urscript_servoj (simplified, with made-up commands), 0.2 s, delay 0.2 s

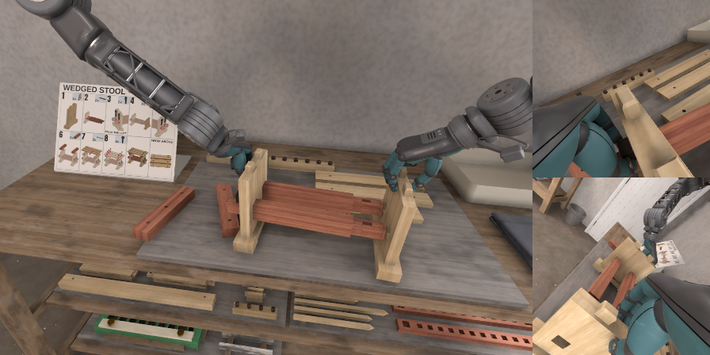R joints 24 81 -90 128 87 -24 -94, 152 -214 215, 16 13 -98, -40 91 5, 19, tips 14 29 124, 24 63 125, 8 63 125, -10 43 56. L joints -53 34 -44 112 -73 -49 124, 61 132 131, 11 -27 -96, -93 -37 0, 8, tips 19 -29 124, 16 -60 125, 7 -45 63, -10 -43 56. Torso joints 625. Base. Camera -451 -290 544, 69 50 -52, 60 -80 4
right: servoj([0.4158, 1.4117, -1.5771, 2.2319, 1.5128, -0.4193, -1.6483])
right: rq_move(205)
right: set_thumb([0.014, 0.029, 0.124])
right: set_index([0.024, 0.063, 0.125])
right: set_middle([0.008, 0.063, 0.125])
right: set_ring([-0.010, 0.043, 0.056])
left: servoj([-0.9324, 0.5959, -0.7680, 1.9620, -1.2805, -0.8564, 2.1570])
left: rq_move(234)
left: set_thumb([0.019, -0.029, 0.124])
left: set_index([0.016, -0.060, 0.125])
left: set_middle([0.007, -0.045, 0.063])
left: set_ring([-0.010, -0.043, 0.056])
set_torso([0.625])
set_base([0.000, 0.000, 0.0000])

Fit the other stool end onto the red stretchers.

right: servoj([0.4141, 1.4074, -1.5781, 2.2394, 1.4820, -0.4172, -1.6094])
right: rq_move(244)
right: set_thumb([0.015, 0.049, 0.118])
right: set_index([0.023, 0.058, 0.124])
right: set_middle([0.006, 0.050, 0.118])
left: servoj([-0.9279, 0.5913, -0.7664, 1.9417, -1.2799, -0.8571, 2.1624])
left: rq_move(255)
left: set_thumb([0.019, -0.061, 0.112])
left: set_index([0.021, -0.032, 0.111])
left: set_middle([0.006, -0.045, 0.063])
set_base([0.000, 0.000, -0.0001])
